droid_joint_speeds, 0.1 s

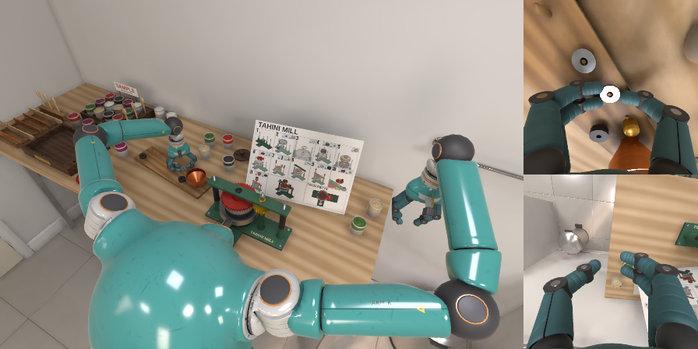R joints 103 98 -64 93 109 -112 -76, 399 -450 312, 0 0 -100, -15 99 0, 27, tips 0 -23 146, 12 21 146, -12 22 147. L joints 80 80 -81 87 -84 72 -20, 495 418 16, 1 0 -100, 72 -70 0, 21, tips 0 20 130, 12 -17 130, -12 -18 131. Torso joints 469. Base. Camera -187 -289 926, 64 30 -71, 45 -89 3

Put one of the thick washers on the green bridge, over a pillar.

[0.00, -0.01, 0.00, -0.01, 0.00, 0.00, 0.00, 0.78, 0.000, 0.000, 0.000, 0.000, 0.000, 0.000, 0.000, 0.000, 0.000, 0.00, -0.01, 0.00, -0.01, 0.00, 0.00, 0.00, 0.89, 0.000, -0.016, 0.000, 0.000, 0.014, 0.000, 0.000, -0.016, 0.000, 0.000, 0.000, 0.000, 0.00]
